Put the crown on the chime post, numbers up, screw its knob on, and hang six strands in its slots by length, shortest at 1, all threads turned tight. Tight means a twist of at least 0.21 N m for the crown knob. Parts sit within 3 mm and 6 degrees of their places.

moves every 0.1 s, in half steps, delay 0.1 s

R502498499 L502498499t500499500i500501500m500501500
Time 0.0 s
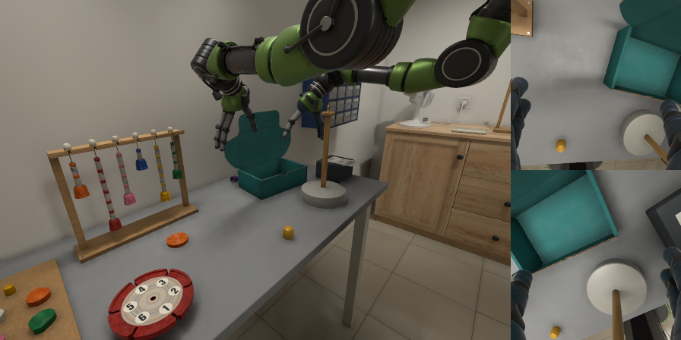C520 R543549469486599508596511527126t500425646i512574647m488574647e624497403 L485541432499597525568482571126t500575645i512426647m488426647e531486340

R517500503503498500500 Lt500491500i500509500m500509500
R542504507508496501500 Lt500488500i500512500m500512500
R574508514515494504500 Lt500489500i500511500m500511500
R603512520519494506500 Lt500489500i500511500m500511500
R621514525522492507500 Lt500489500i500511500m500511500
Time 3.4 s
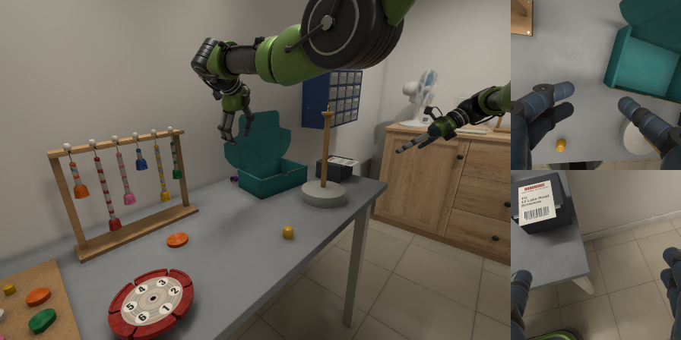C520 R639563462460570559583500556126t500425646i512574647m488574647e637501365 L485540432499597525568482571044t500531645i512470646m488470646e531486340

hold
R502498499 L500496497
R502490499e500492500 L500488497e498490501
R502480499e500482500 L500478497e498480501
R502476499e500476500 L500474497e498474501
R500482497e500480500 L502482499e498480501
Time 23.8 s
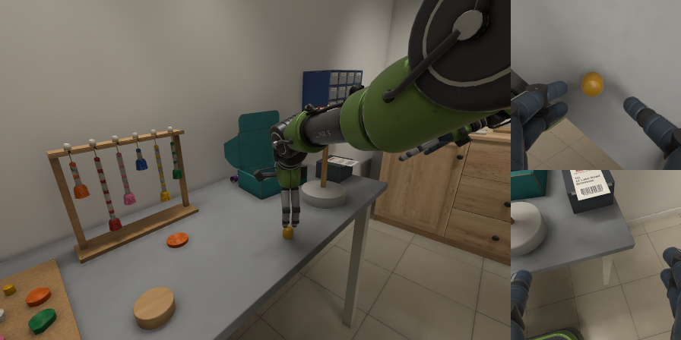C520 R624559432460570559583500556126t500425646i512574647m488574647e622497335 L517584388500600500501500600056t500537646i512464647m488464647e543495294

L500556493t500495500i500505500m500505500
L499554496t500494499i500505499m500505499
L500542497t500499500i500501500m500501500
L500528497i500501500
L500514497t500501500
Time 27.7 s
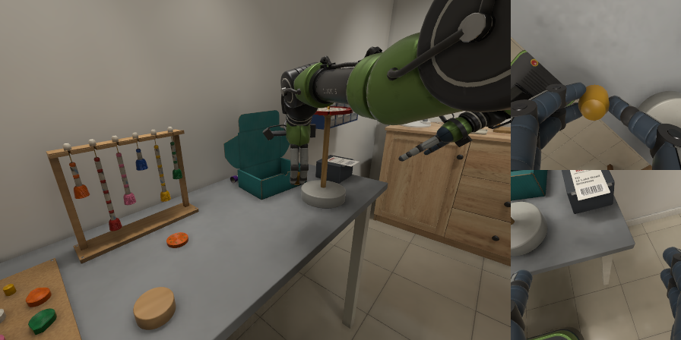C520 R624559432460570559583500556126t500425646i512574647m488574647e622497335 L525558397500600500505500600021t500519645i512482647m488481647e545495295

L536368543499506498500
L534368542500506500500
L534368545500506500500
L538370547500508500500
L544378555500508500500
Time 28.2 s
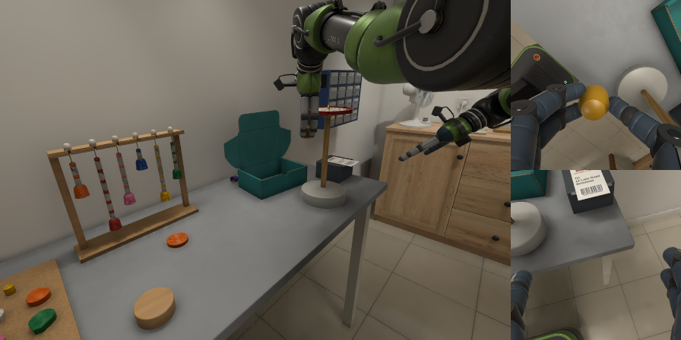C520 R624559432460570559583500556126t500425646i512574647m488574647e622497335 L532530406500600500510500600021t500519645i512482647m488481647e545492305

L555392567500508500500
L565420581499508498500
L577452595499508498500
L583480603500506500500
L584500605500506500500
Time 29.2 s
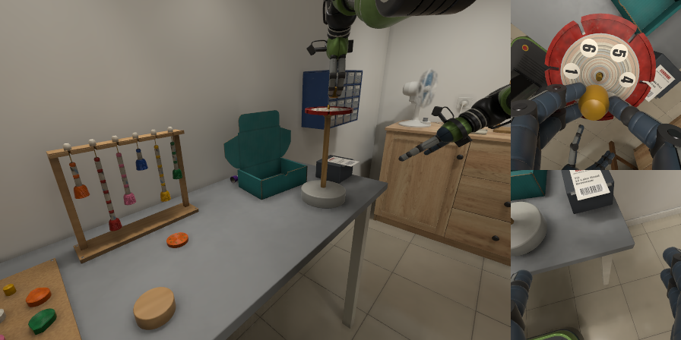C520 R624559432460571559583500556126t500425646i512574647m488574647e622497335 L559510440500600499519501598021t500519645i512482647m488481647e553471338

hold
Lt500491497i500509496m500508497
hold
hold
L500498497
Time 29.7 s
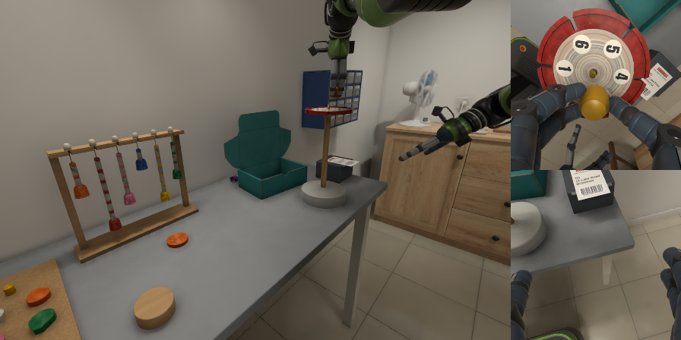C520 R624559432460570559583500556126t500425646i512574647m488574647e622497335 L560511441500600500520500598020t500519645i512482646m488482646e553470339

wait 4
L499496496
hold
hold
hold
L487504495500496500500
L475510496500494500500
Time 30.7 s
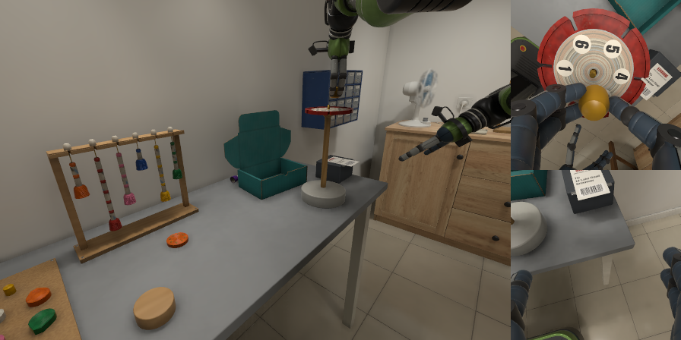C520 R624559432460570559583500556126t500425646i512574647m488574647e622497335 L560510441500600500520500598020t500519645i512482646m488482646e553470339

L472516495500494500500
L480518497
L489518495
L495518496502498499500
L498518497
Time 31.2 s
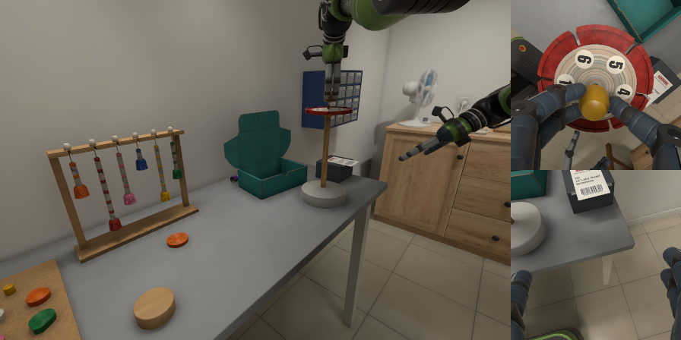C520 R624559432460570559583500556126t500425646i512574647m488574647e622497335 L555514441500600499517501599020t500519645i512482646m488482646e552471338

L500516497
L500514497
L500512497
hold
L500502497500504500500
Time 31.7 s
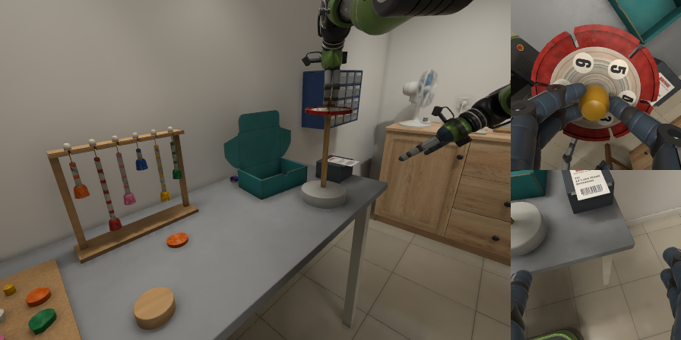C520 R624559432460570559583500556126t500425646i512574647m488574647e622497335 L555518441500600500516500599020t500519645i512482646m488482646e551471337

L500500497500520500500
L500500497500542500500
L500500497500568500500
L499500496500588500500
L499500496500600500500i500508498
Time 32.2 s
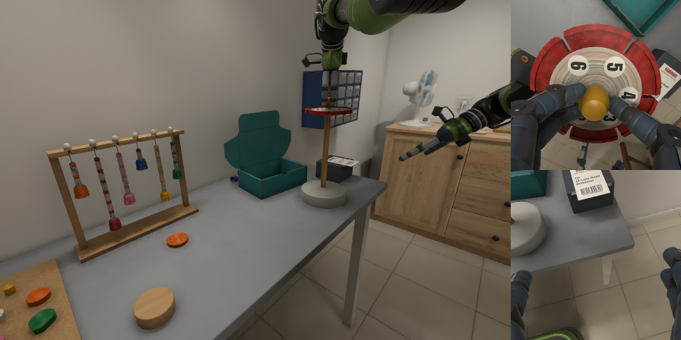C520 R624559432460570559583500556126t500425646i512574647m488574647e622497335 L555518441500600499536501593020t500519645i512482646m488482646e550470339

L499500496502604499500
L499500496502604499500
L499500496500604497500
L499500496499598498500
L500500497499586498500
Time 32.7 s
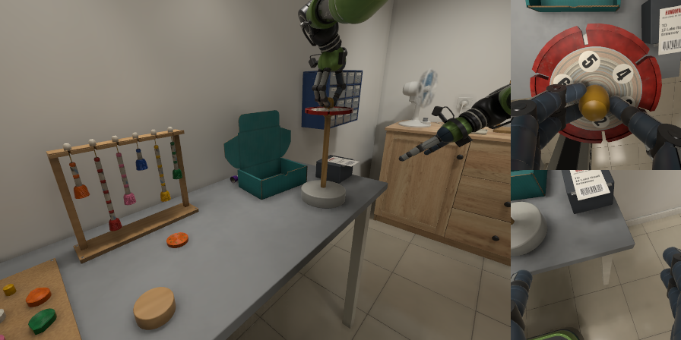C520 R624559432460570559583500556126t500425646i512574647m488574647e622497335 L556518441499600500590501544020t500519645i512482646m488482646e546461347

L500500497500558500500
L499500496500530500500
hold
hold
hold
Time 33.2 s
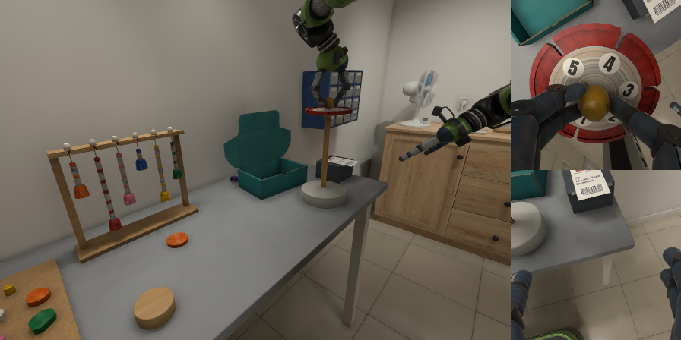C520 R624559432460570559583500556126t500425646i512574647m488574647e622497335 L556518441500600500600500505020t500519645i512482646m488482646e545448354

L499500496500500500500
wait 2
Lt500493498i500506498m500506498
Lt500498499i500502499m500502499
Lt500501500i500499500m500499500
Lt500502500i500498500m500498500
Lt500503500i500497500m500497500
Lt500504500i500496500m500496500
Lt500505500i500495500m500495500
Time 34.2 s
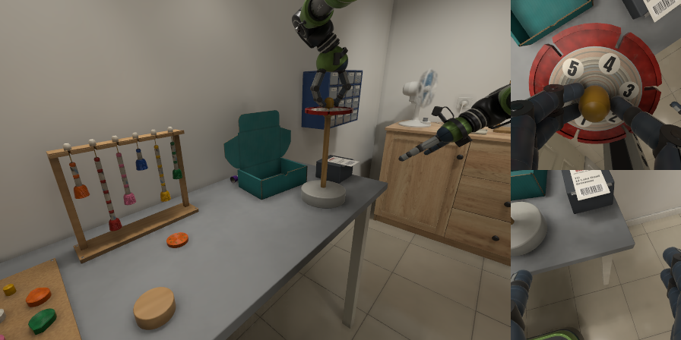C520 R624559432460570559583500556126t500425646i512574647m488574647e622497335 L556518441500600500600500505027t500523645i512479646m488479646e545448355

hold
L499496496500496500500i500497500
L500494497499474506500
L502492496496446512500t500500501
L503494498493412522500
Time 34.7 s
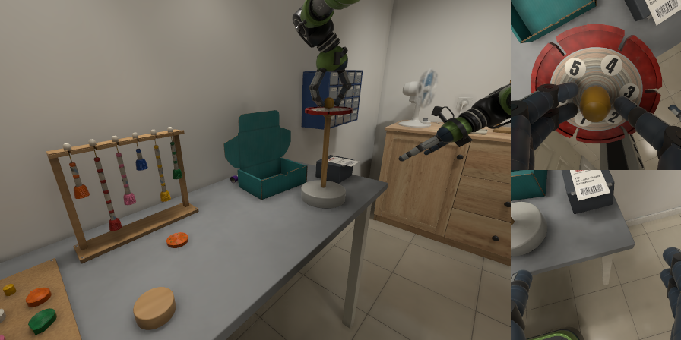C520 R624559432460570559583500556126t500425646i512574647m488574647e622497335 L555518441498600499599502513035t500527645i512475646m488475646e545449354

L504494499488388525500
L503494500484374526500
L502494503482370523500
L501498504483376517500
L499500506485390510500
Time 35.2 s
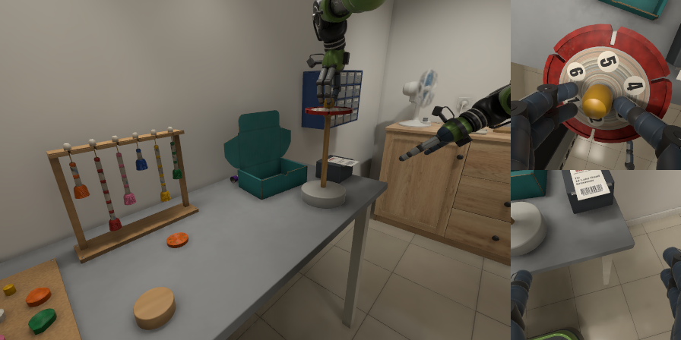C520 R624559432460570559583500556126t500425646i512574647m488574647e622497335 L555517441488597480555523580035t500527646i512474646m488475646e551455350

L498500501492426506500
L499498498497462502500
hold
hold
hold
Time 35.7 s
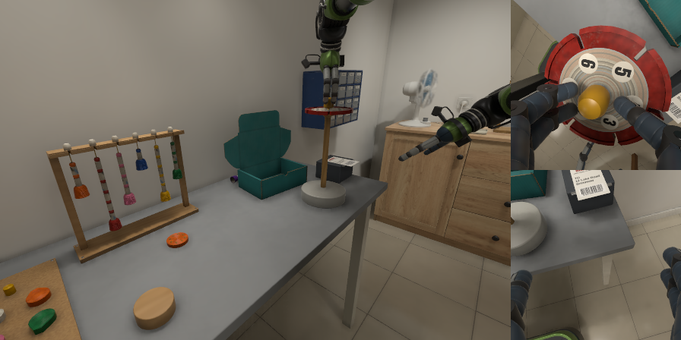C520 R624559432460570559583500556126t500425646i512574647m488574647e622497335 L555518442495596472517529594035t500527646i512474646m488475646e553448355

hold
hold
Lt500494500i500504501m500504501
L499498496
Lt500494499i500504500m500504500
Lt500494500i500506500m500506500
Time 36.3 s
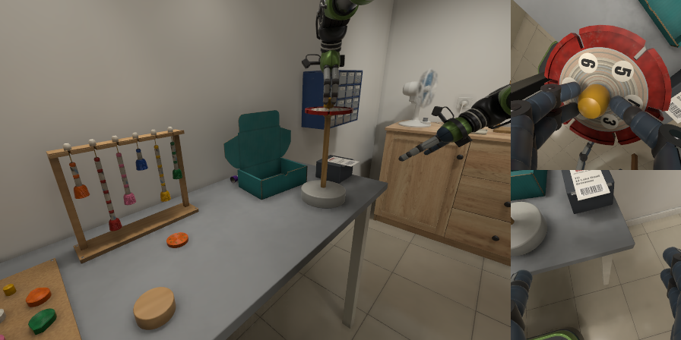C520 R624559432460570559583500556126t500425646i512574647m488574647e622497335 L555518442495596472517529594028t500522646i512477647m488477647e553448355

Lt500494500i500506500m500506500
Lt500500499i500502500m500501500
Lt500496498i500503499m500503499
Lt500491496i500506497m500506497
Lt500488496i500508497m500509497
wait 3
L501498494500514500500
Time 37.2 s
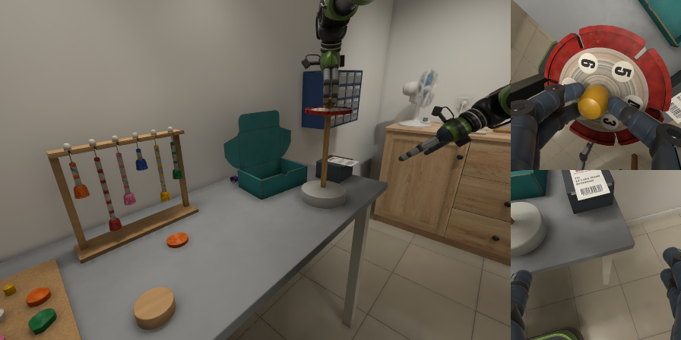C520 R624559432460570559583500556126t500425646i512574647m488574647e622497335 L555518442495596472517529594022t500519645i512481647m488480647e553448354

L503498493500540500500
L504498492498576501500
L506498491498606501500
L505498489500626500500
L505498489500636500500
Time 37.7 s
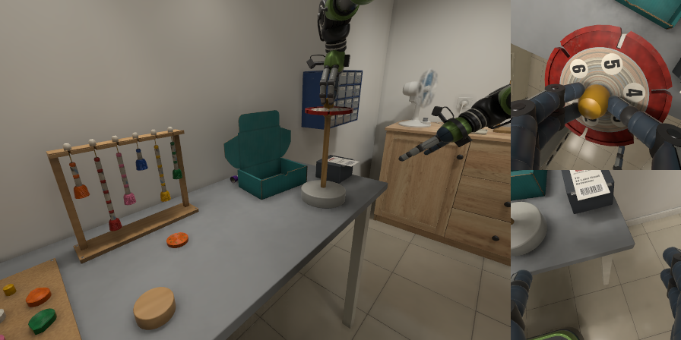C520 R624559432460570559583500556126t500425646i512574647m488574647e622497335 L556518441482595476557530577022t500519645i512481647m488480647e553448355

L504498488500640497500
L501498487499642498500
L499498488499640498500
L498498487500640500500
L496498488500640500500
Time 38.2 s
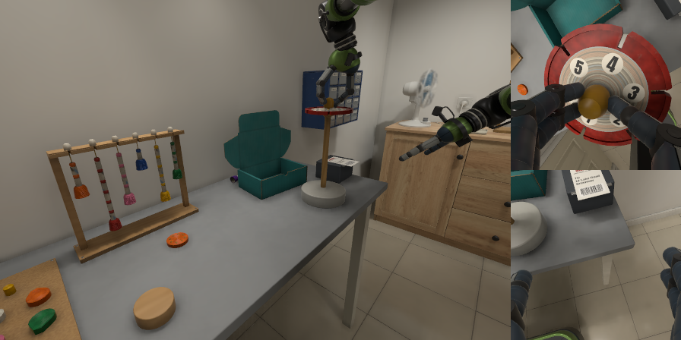C520 R624559432460570559583500556126t500425646i512574647m488574647e622497335 L556518441471596503595529491022t500519645i512481647m488480647e553449354

L495498489498640501500
L493498490498640501500
L491498491498640501500
L491498494498640501500
L490498497498640501500
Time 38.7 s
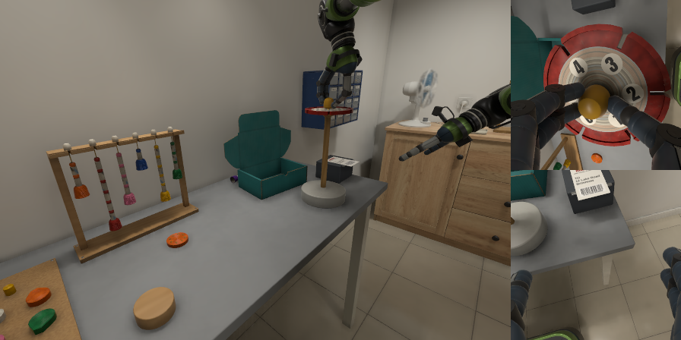C520 R624559432460570559583500556126t500425646i512574647m488574647e622497335 L556518440488595527541530414022t500519645i512481646m488480647e553450354

L490498497498640501500
L492498499500640503500
L492498499500642503500
L494498502501642502500
L495498503501642502500
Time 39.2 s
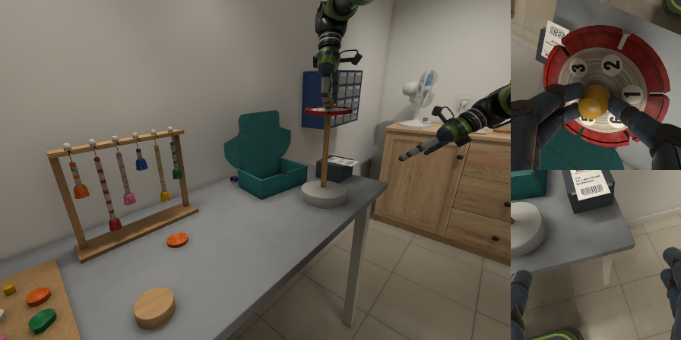C520 R624559432460570559583500556126t500425646i512574647m488574647e622497335 L555518440517596524446529421022t500519645i512481646m488481647e553449354

L496498505501640502500
L498498504502640503500
L501498504502640503500
L501498504503642500500
L503498505503642500500
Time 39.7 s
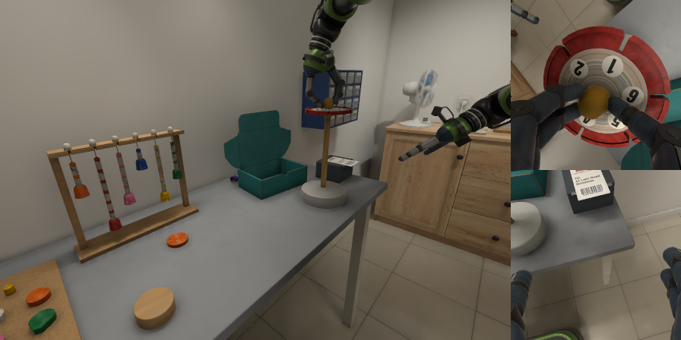C520 R624559432460570559583500556126t500425646i512574647m488574647e622497335 L554518441529596497405529506022t500519645i512481646m488481647e553448355

L505498504503640500500
L507498503503640500500
L507498500503636500500
L507498500502628499500
L506498498502598499500
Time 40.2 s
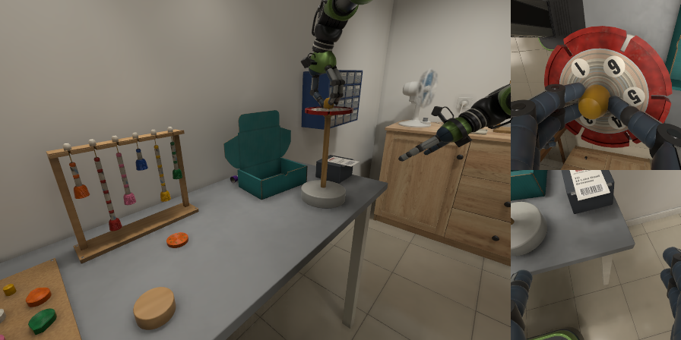C520 R624559432460570559583500556126t500425646i512574647m488574647e622497335 L555518441513595473455530584022t500519645i512481646m488481647e553447355

L503498498502558499500
L502498496
L501498494502508499500
hold
hold
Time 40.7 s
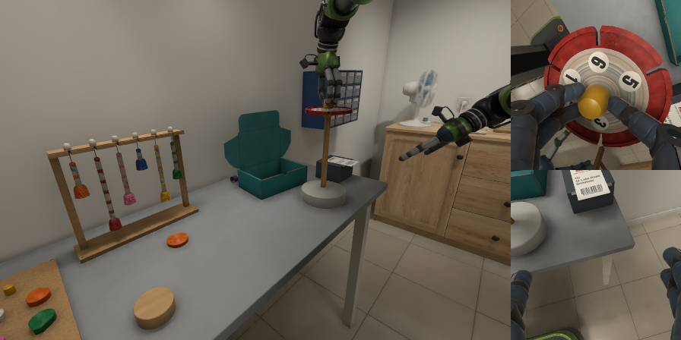C520 R624559432460570559583500556126t500425646i512574647m488574647e622497335 L555518442504596471487529595022t500519645i512481646m488480647e553448355

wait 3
Lt500493498i500506498m500506498
Lt500497499i500502499m500502499
Lt500501500i500499500m500499500
Lt500502500i500498500m500498500
Lt500503500i500497500m500497500
Lt500504500i500496500m500496500
Lt500506500i500495500m500496500
Lt500504500
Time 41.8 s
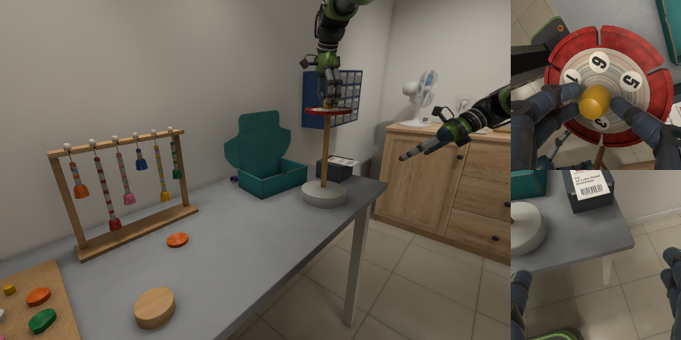C520 R624559432460570559583500556126t500425646i512574647m488574647e622497335 L555518441504596471487529595030t500524645i512477647m488476647e553448355

Li500498500
hold
L500496497500496500500
L499496496500472500500
L497496495500442500500
L495496493500408500500
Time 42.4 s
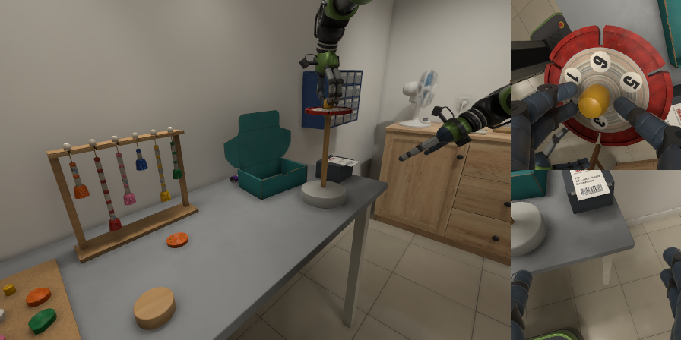C520 R624559432460570559583500556126t500425646i512574647m488574647e622497335 L555518441506596471479529593036t500527645i512474647m488474647e553448355

L494496492500384500500
L494496492501368502500
L496496491501362502500
L496496491501360502500
L497496490500360500500
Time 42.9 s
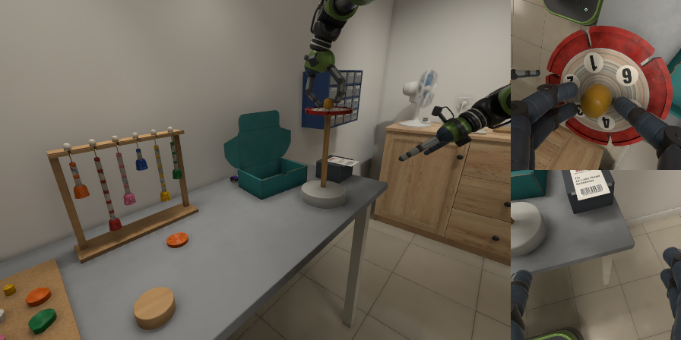C520 R624559432460570559583500556126t500425646i512574647m488574647e622497335 L555517441527596487415530543036t500527645i512474647m488474647e553449354

L499498488498360501500
L499498488498360501500
L502498489498360501500
L502498489498362501500
L503498490498362501500
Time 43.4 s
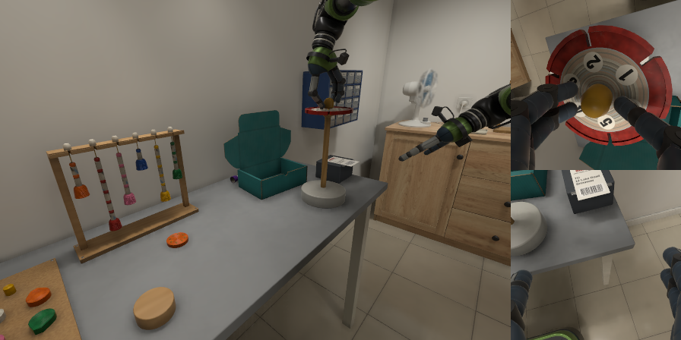C520 R624559432460570559583500556126t500425646i512574647m488574647e622497335 L555517440525596516420529448036t500527645i512474647m488474647e553449354

L504496492500362500500
L504496492500360500500
L505498494500360500500
L505498494499360498500
L507498495499360498500
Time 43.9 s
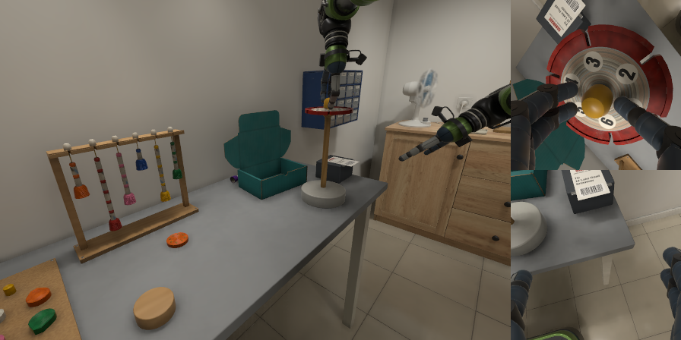C520 R624559432460570559583500556126t500425646i512574647m488574647e622497335 L555517440498595530503530405036t500527645i512474647m488474647e553449354

L505498497499360498500
L504498499499360498500
L503498500499360498500
L503496500502360499500
L501496502502360499500
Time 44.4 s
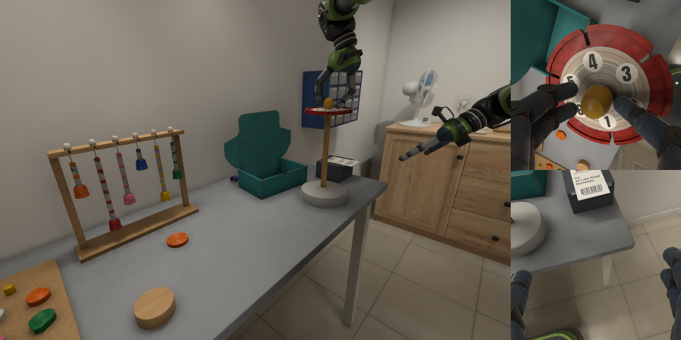C520 R624559432460570559583500556126t500425646i512574647m488574647e622497335 L556517441474596513584529454036t500527645i512474647m488474647e553448355

L501498502502360499500
L500498503502360499500
L498500501502360499500
L498500501502362499500
L497500502502364499500
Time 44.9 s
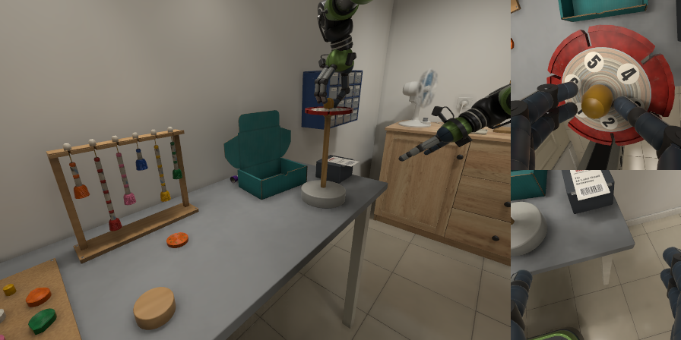C520 R624559432460570559583500556126t500425646i512574647m488574647e622497335 L556517441475596484582530549036t500527645i512474647m488474647e553448355

L497498502502370499500
L497498500503384500500
L499498498501422502500
L500498497501460502500
hold
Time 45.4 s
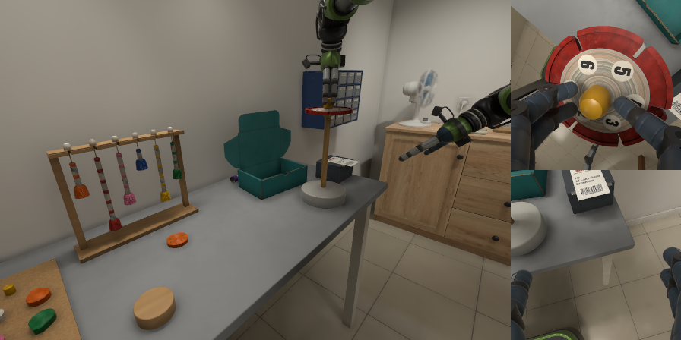C520 R624559432460570559583500556126t500425646i512574647m488574647e622497335 L555518441494596471520529594036t500527645i512474647m488474647e553448355

hold
hold
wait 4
L500498493
hold
hold
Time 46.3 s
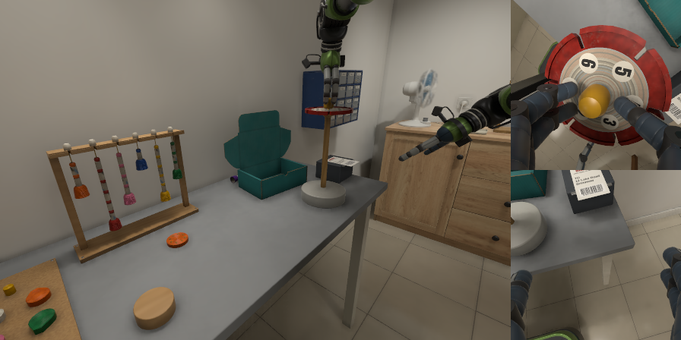C520 R624559432460570559583500556126t500425646i512574647m488574647e622497335 L555518442494596472517529594036t500527645i512474647m488474647e553448355

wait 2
Lt500496500i500505500m500505500
hold
Lt500496500i500505500m500505500
Lt500496500i500505500m500505500
Lt500496500i500505500m500505500
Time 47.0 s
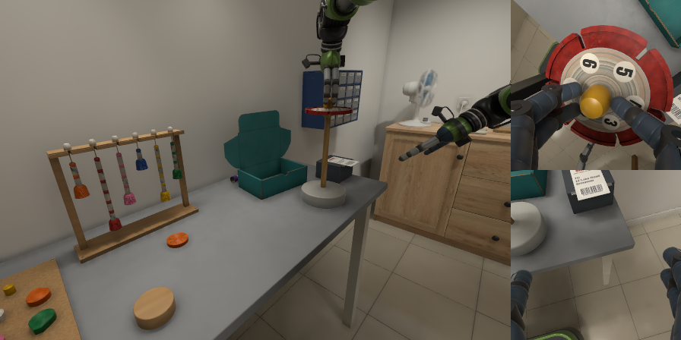C520 R624559432460570559583500556126t500425646i512574647m488574647e622497335 L555518441494596472517529594027t500523645i512479647m488479647e553449354

Lt500501500i500502500m500501500
Lt500496499i500503499m500503499
Lt500492497i500506497m500506497
Lt500488496i500508497m500509497
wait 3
L502498496500514500500
L502498496500540500500
L504496495500576500500
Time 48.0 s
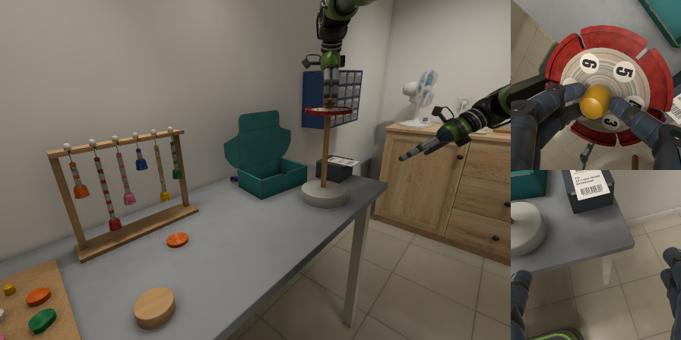C520 R624559432460570559583500556126t500425646i512574647m488574647e622497335 L555518441494596472519529594023t500521645i512481646m488481647e553449354

L505496494500606500500
L506496491499626498500
L505498489499636498500
L503498490500640497500
L502498489500640497500
